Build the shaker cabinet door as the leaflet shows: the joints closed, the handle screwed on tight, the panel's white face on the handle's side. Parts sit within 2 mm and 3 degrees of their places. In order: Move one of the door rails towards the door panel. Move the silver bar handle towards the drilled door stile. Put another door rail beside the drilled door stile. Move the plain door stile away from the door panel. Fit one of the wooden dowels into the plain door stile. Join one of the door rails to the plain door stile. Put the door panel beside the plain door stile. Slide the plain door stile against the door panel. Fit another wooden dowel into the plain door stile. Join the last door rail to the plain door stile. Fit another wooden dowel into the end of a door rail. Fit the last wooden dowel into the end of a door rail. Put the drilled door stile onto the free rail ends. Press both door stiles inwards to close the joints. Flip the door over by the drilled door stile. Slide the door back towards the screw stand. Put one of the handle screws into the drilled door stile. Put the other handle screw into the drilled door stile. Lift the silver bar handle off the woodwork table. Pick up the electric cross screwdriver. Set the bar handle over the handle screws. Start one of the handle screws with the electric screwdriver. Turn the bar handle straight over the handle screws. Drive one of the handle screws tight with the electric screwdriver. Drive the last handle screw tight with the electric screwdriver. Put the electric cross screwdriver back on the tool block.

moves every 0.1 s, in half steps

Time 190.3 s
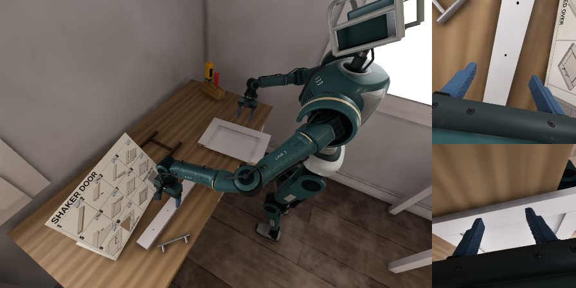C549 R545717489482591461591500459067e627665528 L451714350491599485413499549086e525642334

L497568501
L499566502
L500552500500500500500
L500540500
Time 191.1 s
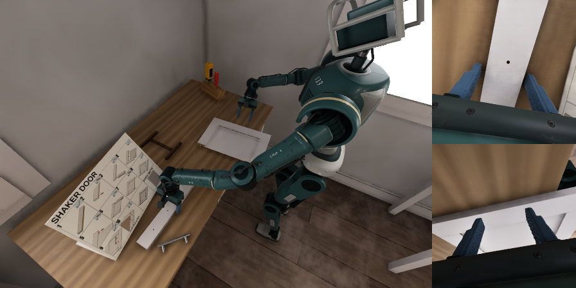C549 R545717489482591461591500459067e627665528 L451730350492598485413500549071e524649344

hold
hold
L500500500500500500460
L500500500500500500460
L500500500500500500460
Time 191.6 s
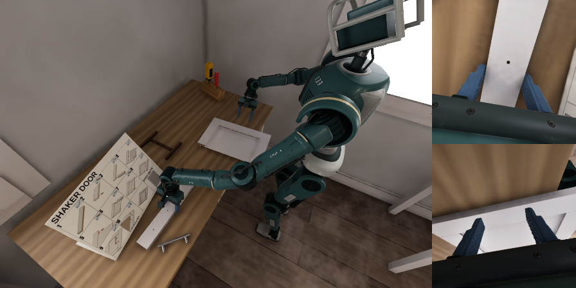C549 R545717489482591461591500459067e627665528 L451730350491598485413500549057e524649344

L500500500500500500460
L500500500500500500490
L500500500500500500490
L500500500500500500490
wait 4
L500468500
L505438504500502500500
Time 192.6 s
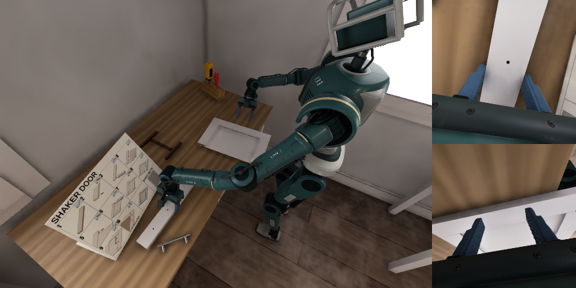C549 R544717489482591461591500459067e627665528 L451726350491598484413500549057e524649342

R502500501 L529432519500508500500
L560450544500518500500e526472431
L584468561501524498500e528474436
L596480570501528498500
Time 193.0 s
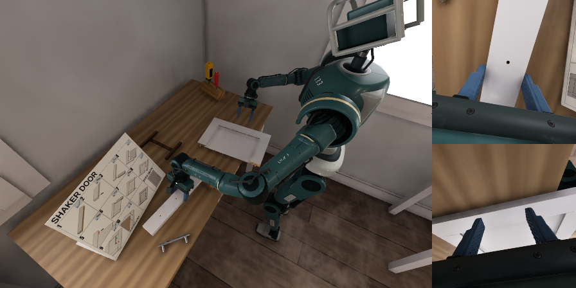C549 R545717489482590461591500459067e627665528 L464716360489598486420500560057e529643329

L594490574501536498500
L585494570501544498500
L575496568501552498500
L567498566500556500500
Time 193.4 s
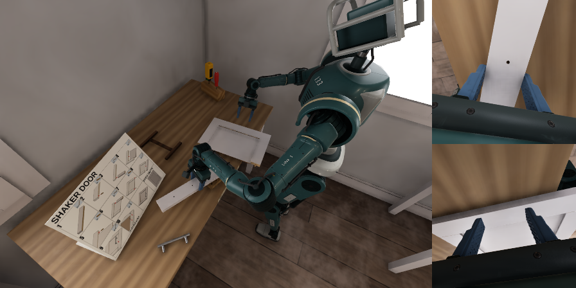C549 R545717489482591461591500459067e627665528 L481715374485598490445500583057e533641323

L564498569500556500500
L564498569501556498500
L563498572503556499500
L562500574502556501500
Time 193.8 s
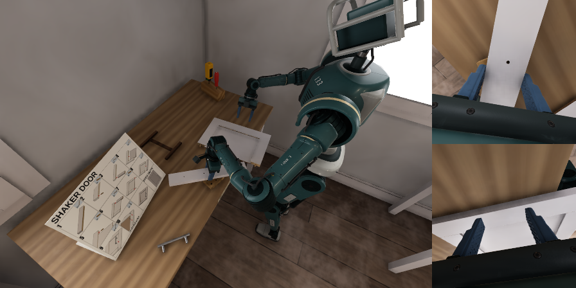C549 R545717489482591461591500459067e627665528 L494715389483598497483500599057e533642323

L558498579500556500500
L557496583500558500500
L558498586500556500500
L556502579500552500500
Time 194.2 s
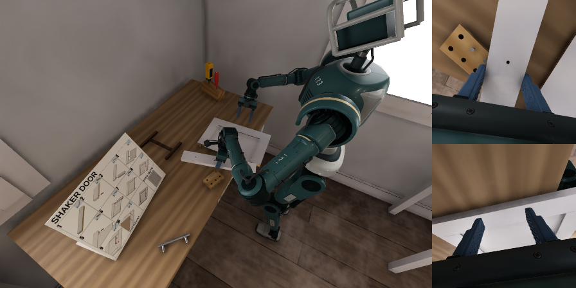C549 R545717489482591461591500459067e627665528 L507715407483598504524500597057e530647330

L543514563500540500500
L528528545500526500500
L513530522501512498500
L505522508
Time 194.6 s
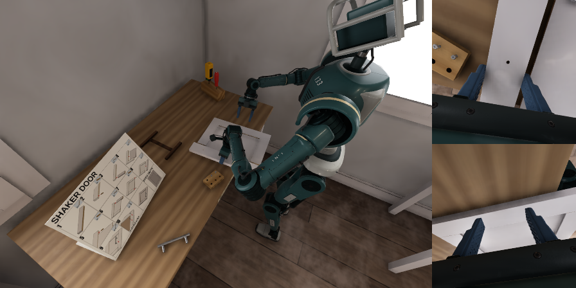C549 R545717489482591461591500459067e627665528 L512720414485599507541500591057e529653337

L502512501502500501500
hold
hold
hold
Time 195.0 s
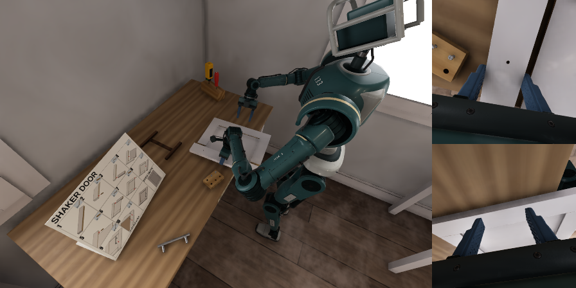C549 R545717489482591461591500459067e627665528 L512722415484598508541499591057e530653337

R498530495 L500512504498500499500
R497556490501498498500 L501526509
R498556489 L503532510
R498536495500500500500 L502526507
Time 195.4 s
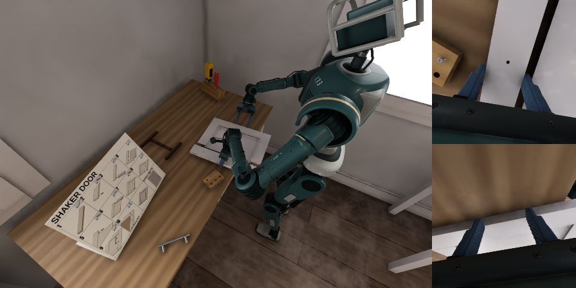C549 R544727487484591461592500460067e626668525 L512727416485599507541500591057e530656339

R500524496 L503520503
R499516497 L502514501
L500510500
R500502500 L500506500
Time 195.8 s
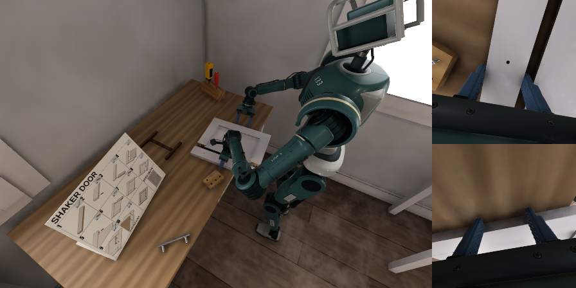C549 R544729487483591461592500460067e626669524 L512730416485599507541500591057e530657340

L500504500
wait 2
L502502501
L504502501498498499500
L506502502
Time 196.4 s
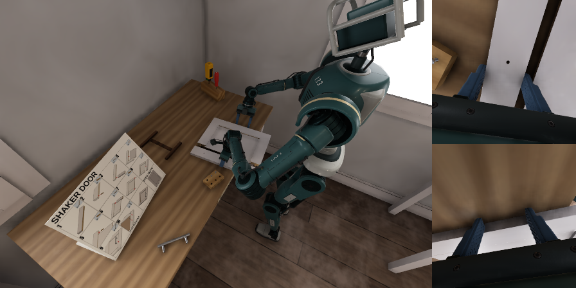C549 R544729487483591461592500460067e626669524 L513730417484599507540500592057e530657341

L504500501
L504500501500500500500
hold
hold
hold
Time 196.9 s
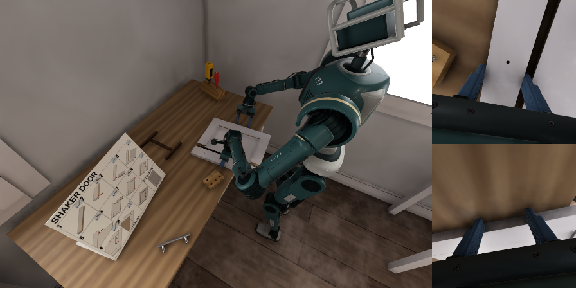C549 R544729487483591461592500460067e626669524 L513730417484599507540500592057e530657341

L498502499500500500510
L498500499
hold
hold
L500500500
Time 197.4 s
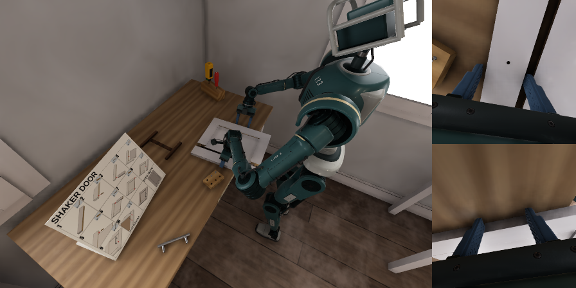C549 R544729487483591461592500460067e626669524 L513730417484599507540500592067e530657341

L500496500
L501474498
L499454497500496500500
L498460493503476491500
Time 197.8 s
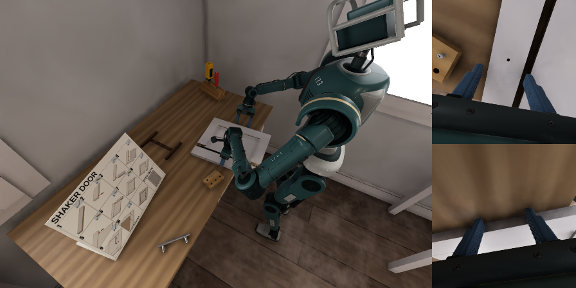C549 R544729487483591461592500460067e626669524 L513724416485599507537499593067e530656340

L498476489507456481500
L496490483510442474500
L494496483510436472500
L494498483510434472500
